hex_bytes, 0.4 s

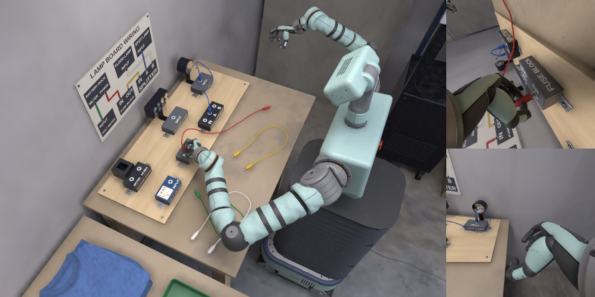R 227 1038 1292, -44 82 -36, -63 0 77, 24, tips 13 14 90, 13 65 92, 5 36 62. L -166 1167 821, -85 49 20, -22 1 -98, 2, tips 15 -28 90, 16 -46 92, 5 -38 52. Base. Camera 2120, 0 82 58, 100 0 0

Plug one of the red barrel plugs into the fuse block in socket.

802806805800800800B3C8008008008008008008008008007E17CB840800800800FFF7ED85C86E7EC7C28748007F27F5800800800
